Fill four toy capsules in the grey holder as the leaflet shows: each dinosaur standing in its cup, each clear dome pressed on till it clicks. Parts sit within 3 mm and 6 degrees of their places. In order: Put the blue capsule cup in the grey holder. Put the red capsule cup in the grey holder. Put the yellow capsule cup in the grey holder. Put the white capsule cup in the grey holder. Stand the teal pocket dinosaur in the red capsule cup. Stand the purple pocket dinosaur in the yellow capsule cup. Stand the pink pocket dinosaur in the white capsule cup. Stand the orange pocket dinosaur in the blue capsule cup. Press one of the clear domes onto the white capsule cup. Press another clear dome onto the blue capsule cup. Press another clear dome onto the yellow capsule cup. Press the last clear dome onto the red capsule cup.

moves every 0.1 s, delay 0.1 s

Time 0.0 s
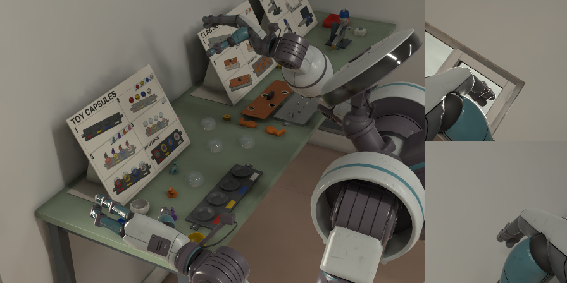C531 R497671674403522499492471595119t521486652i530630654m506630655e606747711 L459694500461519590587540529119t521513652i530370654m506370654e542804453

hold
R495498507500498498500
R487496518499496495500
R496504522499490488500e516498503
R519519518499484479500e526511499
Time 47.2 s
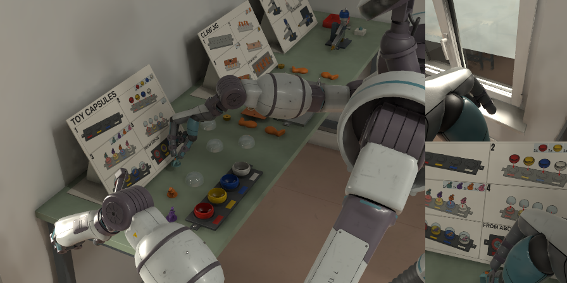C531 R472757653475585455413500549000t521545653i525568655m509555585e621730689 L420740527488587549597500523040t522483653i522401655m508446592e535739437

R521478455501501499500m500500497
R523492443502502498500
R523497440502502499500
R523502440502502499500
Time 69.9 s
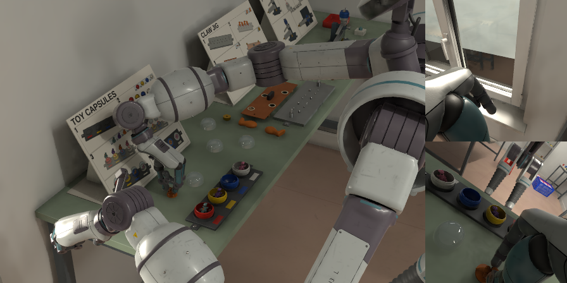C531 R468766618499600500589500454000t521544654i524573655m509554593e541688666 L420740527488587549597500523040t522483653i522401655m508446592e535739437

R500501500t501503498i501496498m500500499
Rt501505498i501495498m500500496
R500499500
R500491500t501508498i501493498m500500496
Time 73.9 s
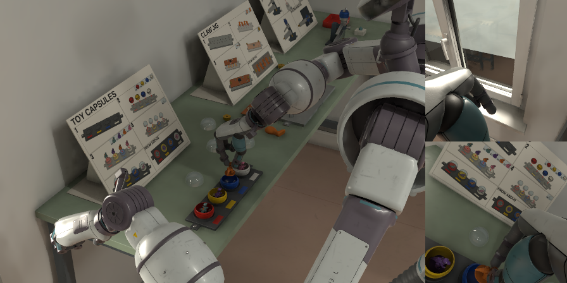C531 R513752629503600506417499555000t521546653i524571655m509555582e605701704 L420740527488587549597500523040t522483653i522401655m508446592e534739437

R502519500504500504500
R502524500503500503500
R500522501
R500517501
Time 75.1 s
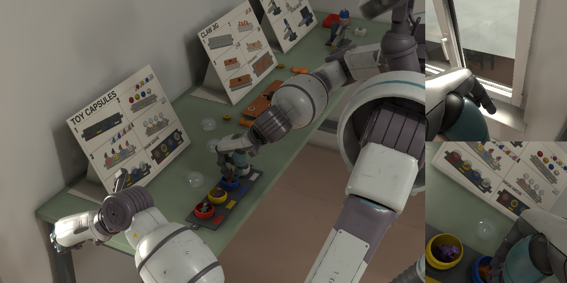C531 R513763630499599510417493555000t522546653i524571656m509554583e607706702 L420740527488587549597500523040t522483653i522401655m508446592e535739437

Ri500501500
Rt500498500i500501500
Ri500501500
Rt500495500i500504499
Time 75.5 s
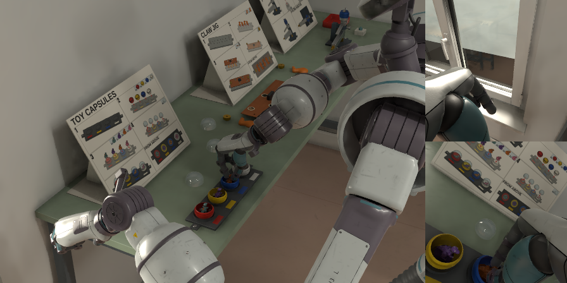C531 R513763630499599510417493555000t522546653i524572655m509556582e607706702 L420740527488587549597500523040t522483653i522401655m508446592e535739437

Rt500494501i500505500
Rt499493501
Rt499493501i499505501
R500500501t498492501i499505501
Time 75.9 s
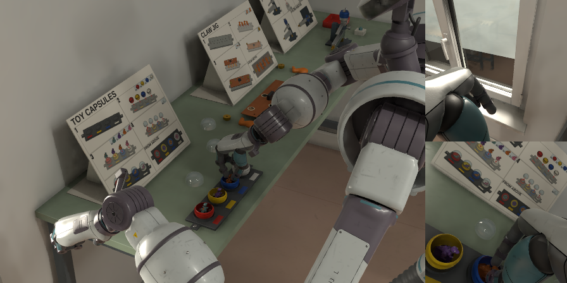C531 R513763630499599510417493555000t523545652i525574654m509556582e607706702 L420740527488587549597500523040t522483653i522401655m508446592e535739437

R500495500t498492501i499506501
R501488500t498492501
R501478499t498495501i499502501m499499511
R500471498t500503499i500497499m499499510e493489504
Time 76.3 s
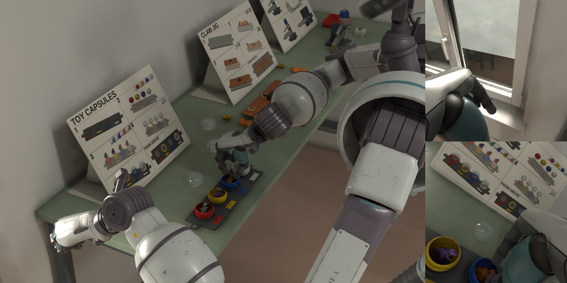C531 R513760630499599510417494555009t521538653i524579655m509555582e607705702 L420740527488587549597500523040t522483653i522401655m508446592e535739437

R500471498t501508498i501493498m500499505e492488504
R500477498t500502500i500498500m500500503e493491503
R500487499t500502500i500497500m500500501
Rt500502500i500497500m500500497
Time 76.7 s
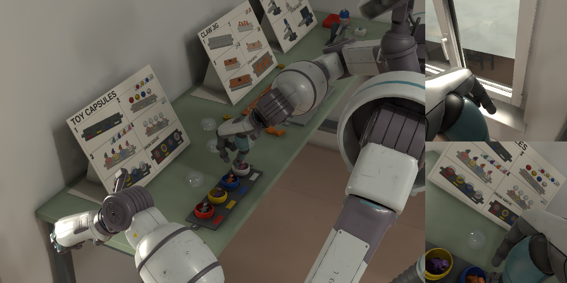C531 R513749629499599510417493555002t522542652i524575655m509554592e604701703 L420740527488587549597500523040t522483653i522401655m508446592e535739437

Rt500499500i500501500m500500501
hold
R500500502500500501500t499496501i499504501
R499498512498504502500t500494500i499506500
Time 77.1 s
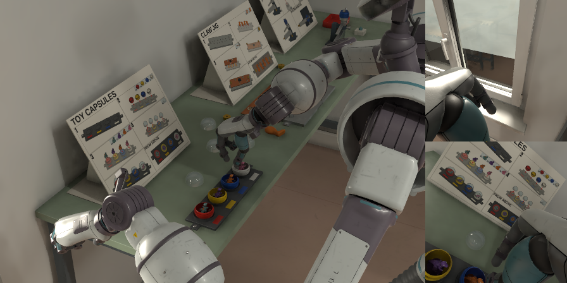C531 R513749629499599510417493555003t521541653i524575655m508554593e604701703 L420740527488587549597500523040t522483653i522401655m508446592e534739437

R499496525496509502500t500491501i499508500
R498495543493515504500t500489500i499511500
R498495555492520506500t500489500i499511500e538485514
R498496561491522508500t500489500i498511500e540482513
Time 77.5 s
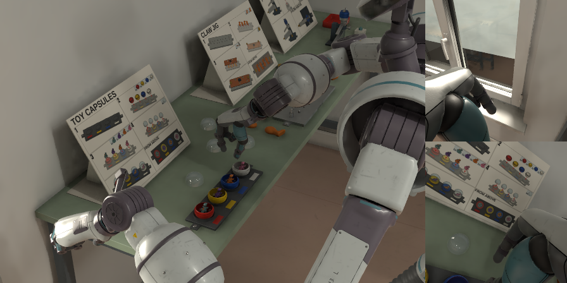C531 R512747642495600503427494568018t521531653i523585655m508554593e612699706 L420740527488587549597500523040t522483653i522401655m508446592e535739437

R498497562492522509500t500489500i499511500e538484510
R498499562493523509500t500488500i499511500e535487507
R498500561494523509500t500492500e530489505
R498503560495522510500e527491504
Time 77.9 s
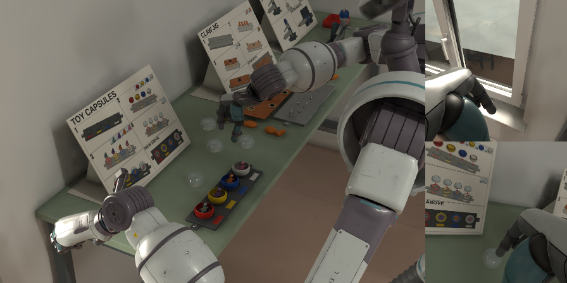C531 R511746668483598495455496589039t521518653i521599655m508554593e628692711 L420739527488587549597500523040t522483653i522401655m508446592e535739437

R498506560496522511500e523494503
R498507560496523511500e519496501
R498507559497523512500e514498500
R498510558499522512500e510501499
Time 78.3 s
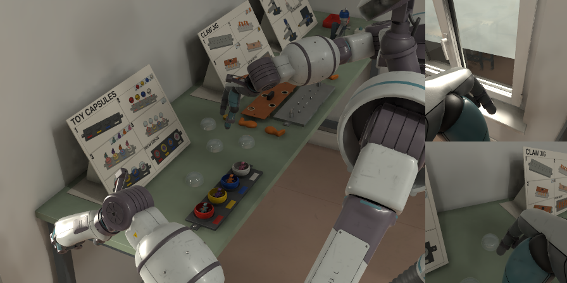C531 R509748693466594496487499599042t521515653i521601655m508554593e638689712 L420739527488587549597500523040t522483653i522401655m508446592e535739437

R498513554500521511500e505505498
R498510544500517509500
R498508531501513506500
R499505515501507503500
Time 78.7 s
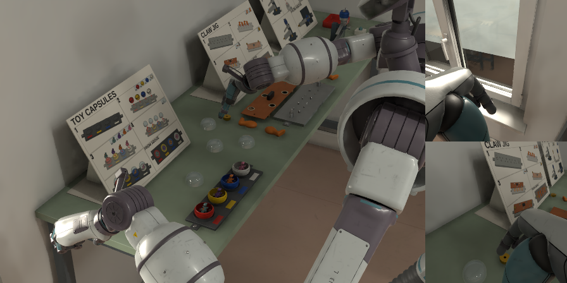C531 R508752715453588506514501599042t521515653i521601655m508554593e641689712 L420740527488587549597500523040t522483653i522401655m508446592e535739437

R499501504
hold
hold
hold
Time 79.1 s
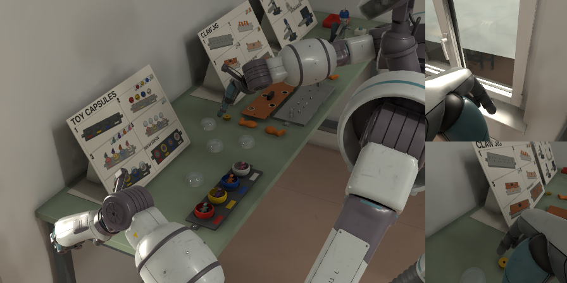C531 R508753718452587509518500598042t521515653i521601655m508554593e640691711 L420740527488587549597500523040t522483653i522401655m508446592e535739437

hold
R492511503
R483522506
R477532508
R475534508e477520493
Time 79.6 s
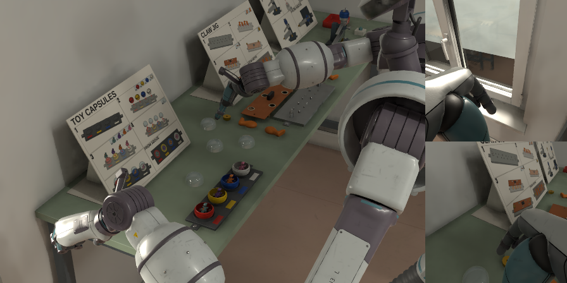C531 R505757719452588509518500598042t521515653i521601655m508554593e637694710 L421740526488587549597500523040t522483653i522401655m508446592e535739437

R480531505e480516494
R487522503
R494510502
hold
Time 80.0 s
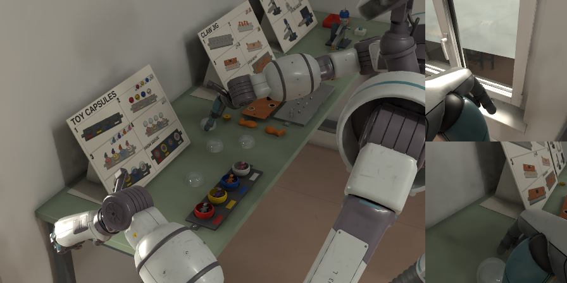C531 R496770721453588509518500598042t521515653i521601655m508554593e629701708 L420740527488587548597500523040t522483653i522401655m508446592e534739437

hold
hold
Rt500503500i500498500
Rt500506500i500495500
Rt500506500
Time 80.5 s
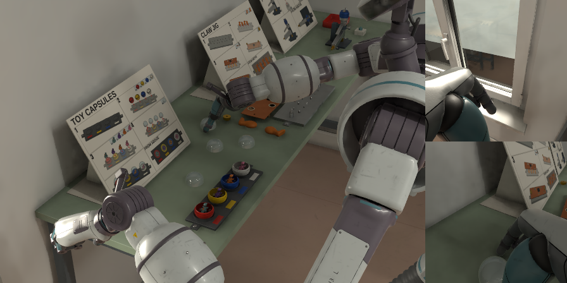C531 R496771721452587509518500598040t521516653i521600655m508554593e629701707 L420740527488587549597500523040t522483653i522401655m508446592e534739437

Rt500505500i500495500
Rt500504500i500495500
Rt500503500i501494500
Rt500503500i501494500
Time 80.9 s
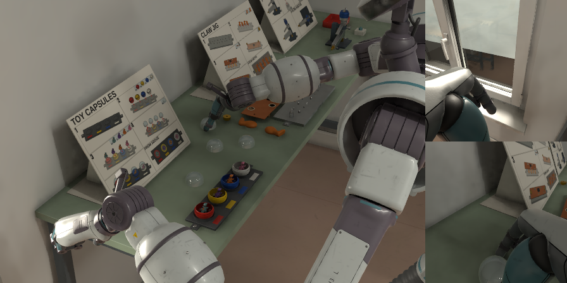C531 R496771721452587509518500598032t521522653i521594655m508554593e629701707 L420740527488587549597500523040t522483653i522401655m508446592e534739437

Rm500500499
Rt501510498i501491498m500500497
Rt502516497i502485497m500499496
R500498500t502517497i502485497m500500496
R502488499t501517497i502483497m500500496
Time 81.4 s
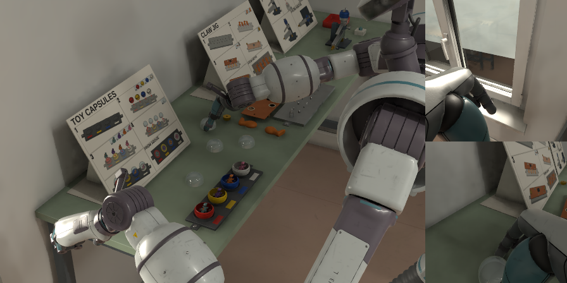C531 R496771721452587509518500598029t521523653i522591655m509554590e629701707 L420740527488587549597500523040t522483653i522401655m508446592e534739437

R505476498t501517497m500500496
R509463493500497500500m500500496
R513456484500492500500m500500496e521474510
R518462471500483500500e531469510
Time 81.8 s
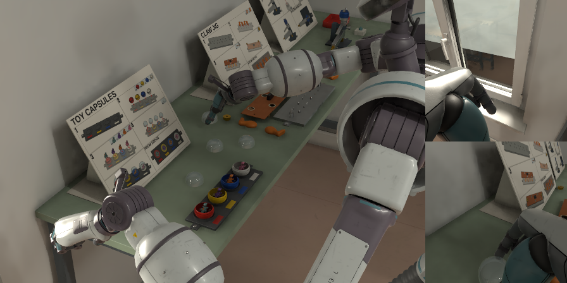C531 R498761720452587508516500599028t522524653i522590655m509554585e632698709 L420740527488587549597500523040t522483653i522401655m508446592e535739437

R521473458500476500500m500500496e538469508
R523485450500472500500
R523490448499470500500
R523494447499469499500m500501498
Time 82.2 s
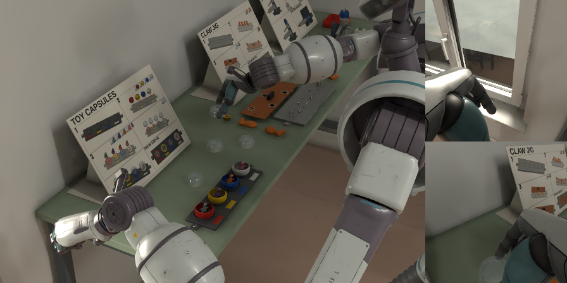C531 R506749704451587494486499599028t522524653i522590655m509554581e646685712 L421740527488587549597500523040t522483653i522401655m508446592e535739437

R523495447499469500500
R523499446499469500500
R522501446499468500500
R522503446499468500500
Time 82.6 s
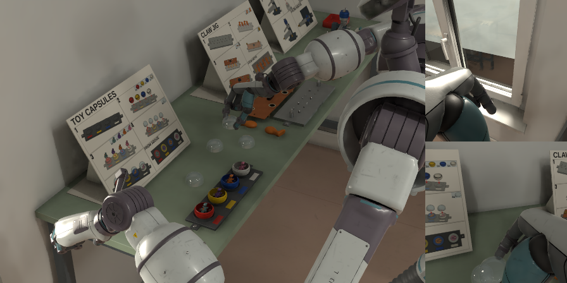C531 R516747680459588475446499584028t522524653i522590655m509555579e659676712 L420740527488587549597500523040t522483653i522401655m508446592e535739437

R521504449498470500500
R517504459498476500500
R512504470499483500500
R506503484499490500500
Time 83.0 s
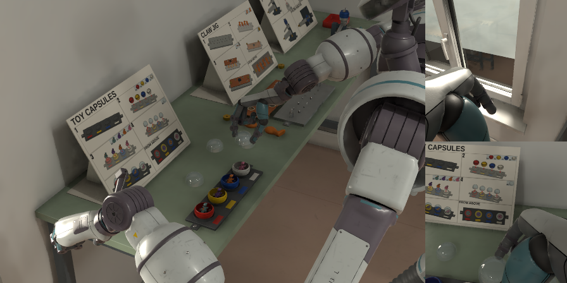C531 R525748659473588460417499555028t522524653i522590655m509555579e664671712 L421740527488587549597500523040t522483653i522401655m508446592e535739437

hold
hold
hold
R497506494
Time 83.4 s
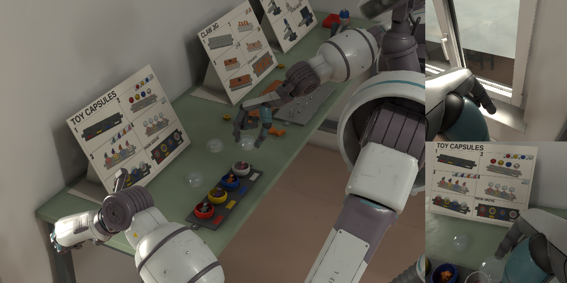C531 R526748655476587457412499548028t522524653i522590655m509555579e665671712 L420740527488587549597500523040t522483653i522401655m508446592e535739437

R494513488e487512501
R492518484
R491518484
R493520486
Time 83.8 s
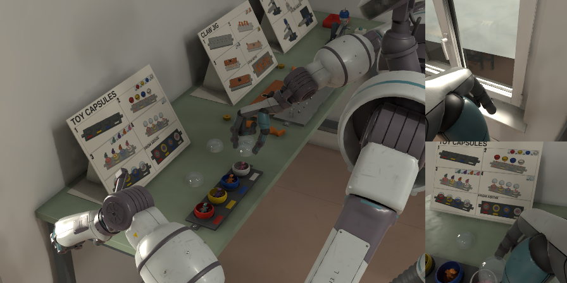C531 R524753651476587457412500548028t522524653i522590655m509555579e661675712 L421740527488587548597500523040t522483653i522401655m508446592e535739437

R496519491
R498514496
R500510499
R500508500
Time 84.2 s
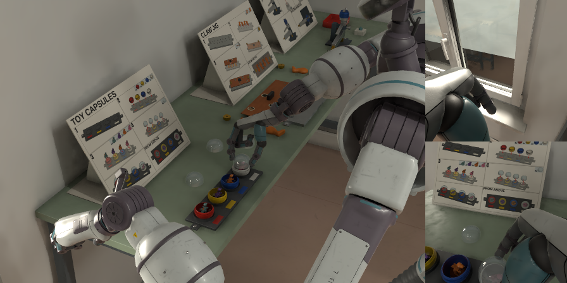C531 R522760647477587457412500548029t522524653i522591655m509555579e656682711 L420740527488587549597500523040t522483653i522401655m508446592e535739437

R500508500
R500508500
R500508500
R500510500500500499500
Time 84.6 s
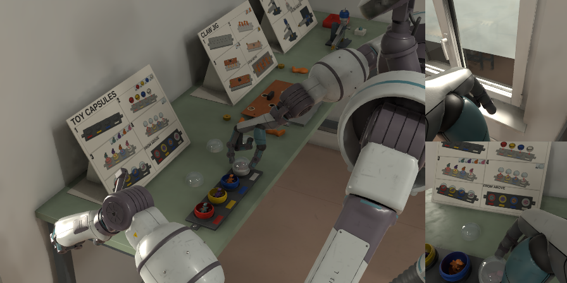C531 R522763647476587457412499548029t522524653i522591655m509555579e656684711 L421740527488587549597500523040t522483653i522401655m508446592e535739437

R500511500
R500511499
hold
R501506499
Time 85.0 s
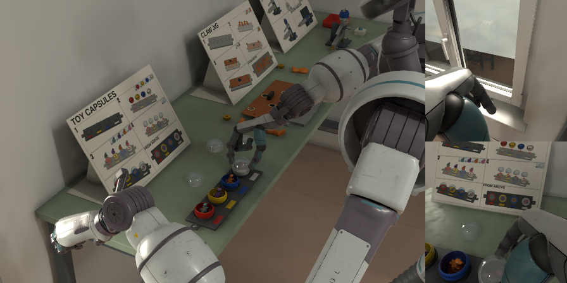C531 R522763647476587457412499547029t523524653i522591655m509555579e656684711 L421740526488587549597500523040t522483653i522401655m508446592e535739437

R501502499
R500500499
R500498499
R500498499
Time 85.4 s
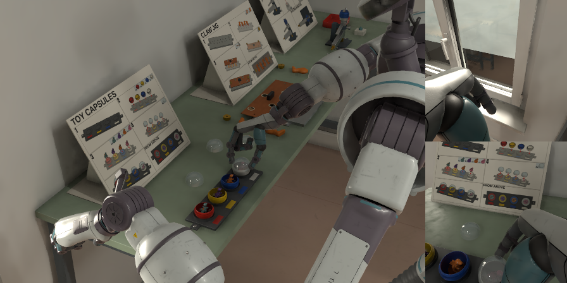C531 R522763647477587457412500548029t522524653i522591655m509555579e656684711 L420740527488587549597500523040t522483653i522401655m508446592e535739437

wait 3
Rt501513498i502487498m500501500
Rt500504500i500495500m500501500
Rt500499500i500501500m500499500
Rm500499500
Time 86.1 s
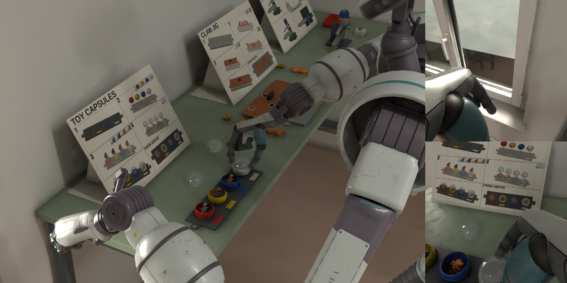C531 R522763647477587457412500548030t522523653i522592655m509556579e656684711 L420740527488587549597500523040t522483653i522401655m508446592e535739437

Ri500501500
Rt500499500
Rt500497500i500503500
Rt500493500i500507499m500500504
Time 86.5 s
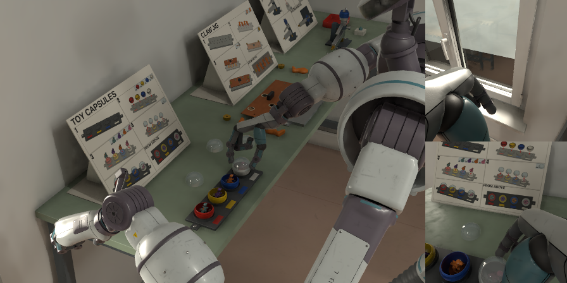C531 R522763647477587457412500548033t522521653i522594655m509555579e656684711 L420740527488587549597500523040t522483653i522401655m508446592e535739437

Rt500493500i500508499m500500507
Rt500496500i500505500m500498509
Rm500500509
Rm500500507
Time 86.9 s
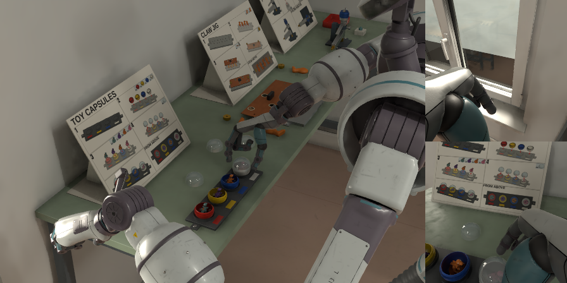C531 R522763647477587457412500548042t522515653i522601655m509553587e656684711 L420740527488587549597500523040t522483653i522401655m508446592e535739437

R501498501m500501504
R503489504
R505478509500501500500
R510470520500507500500m500500501
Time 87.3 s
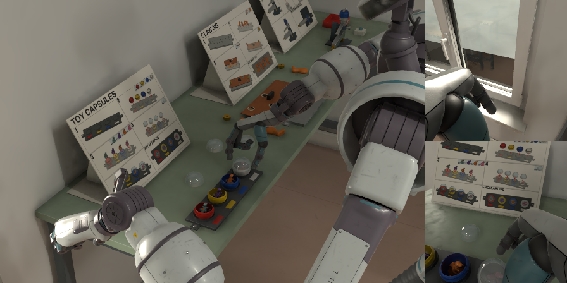C531 R523759648477587457412500548043t522515653i522601655m509554592e657682711 L420740527488587549597500523040t522483653i522401655m508446592e535739437

R515468531500514500500
R519478540500523500500
R520491544500529499500
R520501545501531499500
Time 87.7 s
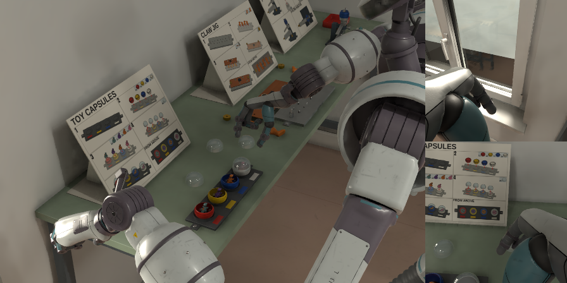C531 R529749662467587464427500568043t522515653i522601655m509554593e666671711 L421740527488587549597500523040t522483653i522401655m508446592e535739437

R519505545501532499500
R518508545501532499500
R518510543501531499500
R514509535501526499500
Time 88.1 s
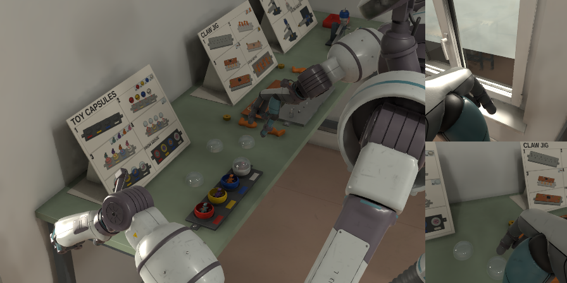C531 R537750682455588482465501594043t522515653i522601655m509554593e671667711 L420740527488587549597500523040t522483653i522401655m508446592e535739437

R510508525501519499500
R505505513501510499500e493504501
hold
hold
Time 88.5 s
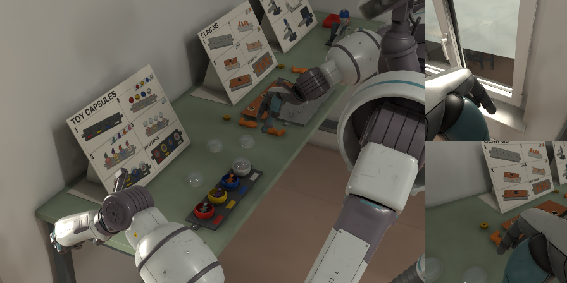C531 R541753691453588493487500599043t522515653i522601655m509554593e670668711 L420740527488587549597500523040t522483653i522401655m508446592e535739437

R500502499
hold
hold
hold
R500501500
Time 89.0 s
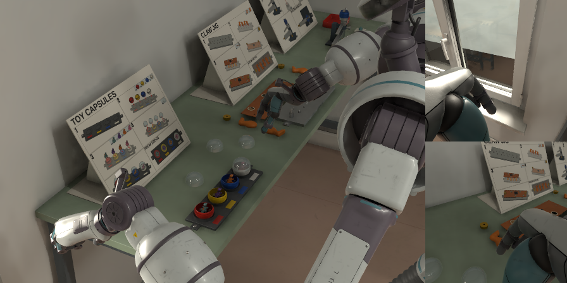C531 R541753691454588494487500599043t522515653i522601655m509554593e669668711 L420740527488587549597500523040t522483653i522401655m508446592e535739437

hold
hold
hold
R492510501
R483522502
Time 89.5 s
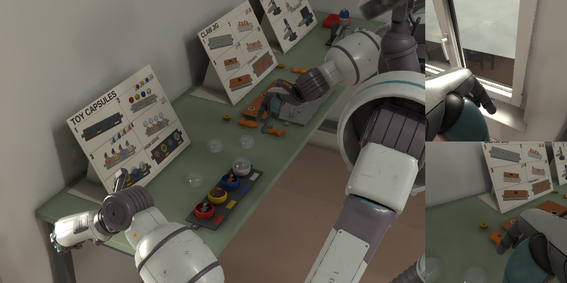C531 R541753691454588494487500599043t522515653i522601655m509554593e669668711 L420740527488587549597500523040t522483653i522401655m508446592e535739437

R477532502
R476535501
R481530500
R488521499
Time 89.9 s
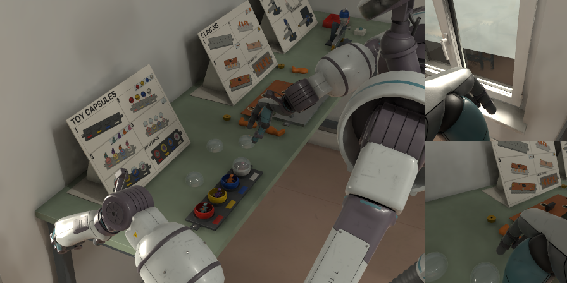C531 R532765692454588493486500599043t522515653i522601655m509554593e661680711 L420740527488587548597500523040t522483653i522401655m508446592e535739437

R495510499
hold
hold
hold
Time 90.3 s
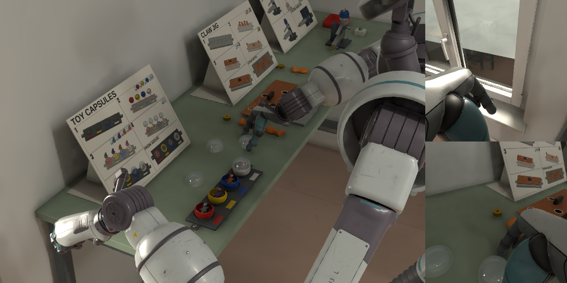C531 R529771692454588494487500599042t522515653i522601655m509554593e658686710 L420740527488587549597500523040t522483653i522401655m508446592e535739437

hold
hold
Rt499500500
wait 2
Rt500504500i500497500
Rt500505500i500495500
hold
Rt500504500i500495500
Rt499504500i500495500
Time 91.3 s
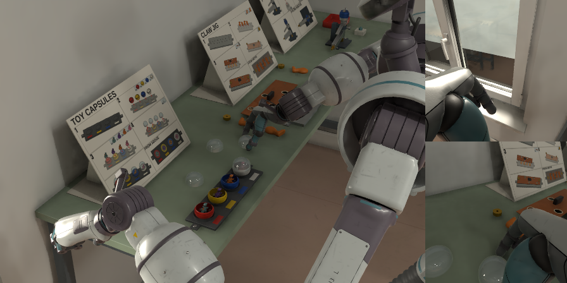C531 R529771692454588494487500599037t522518653i522597655m509554593e658686710 L420740527488587549597500523040t522483653i522401655m508446592e535739437

Ri500495500
Rt499504500i500494500
R500500501t500502500i500497500
Rt500508499i501491499m500500497
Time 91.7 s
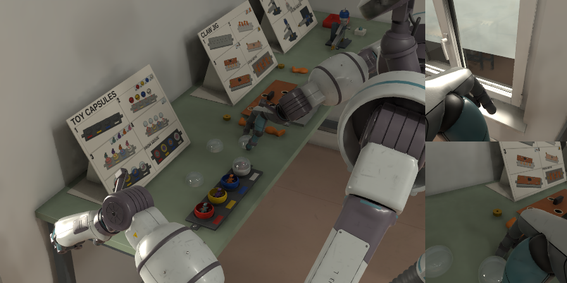C531 R529771691454588494487500599032t522521653i522592655m509554593e658686710 L420740527488587549597500523040t522483653i522401655m508446592e535739437

R500500500t501515498i502486497m500499496
R501494500t501517497i502484497m500499496
R502483500t501519497i502483497m500500496
R504470497500499500500m500500496
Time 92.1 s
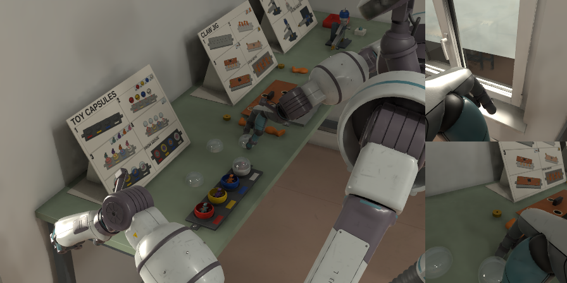C531 R529769692454588494487500599029t522523653i522590655m509553589e658685710 L420740527488587549597500523040t522483653i522401655m508446592e535739437

R504458491500496500500m500500496
R500457480500489500500m500500496
R494467465500481500500e504482502
R488479453500476500500m500500496e498492502
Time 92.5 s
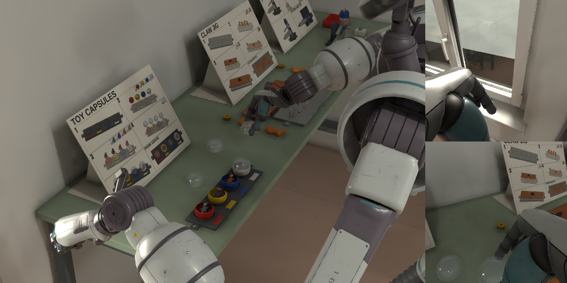C531 R530753686454588489476500597028t522523653i522590655m509554584e662677711 L421740527488587549597500523040t522483653i522401655m508446592e535739437

R485487448500473500500e493500501
R483492446499472500500
R483496445499472500500m500501498
R484498446499472500500
